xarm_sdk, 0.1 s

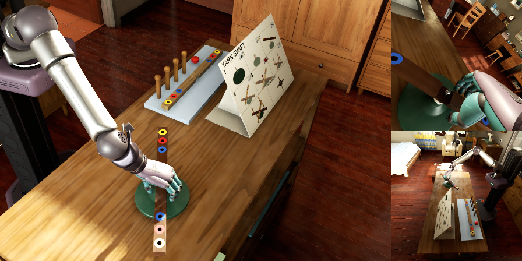R 647 -283 77, 0 -1 -100, 94 33 0, 47, tips 15 16 125, 21 78 126, 4 78 126, -13 78 122, -28 79 109. Camera 929 -912 979, -20 69 -69, 96 29 2
arm.set_servo_cartesian([646.9, -282.8, 77.3, -179.9, 0.3, 109.3])
arm.set_gripper_position(418)
arm.move_thumb(14.5, 15.5, 124.5)
arm.move_index(21.2, 77.6, 125.5)
arm.move_middle(4.0, 77.7, 125.8)
arm.move_ring(-12.7, 77.7, 121.6)
arm.move_little(-27.7, 79.1, 109.0)

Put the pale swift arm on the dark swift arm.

arm.set_servo_cartesian([647.4, -282.6, 83.4, -179.9, 0.3, 109.3])
arm.set_gripper_position(412)
arm.move_index(21.3, 77.4, 125.6)
arm.move_middle(4.1, 77.5, 125.8)
arm.move_ring(-12.7, 78.4, 121.5)
arm.move_little(-27.6, 78.8, 108.9)
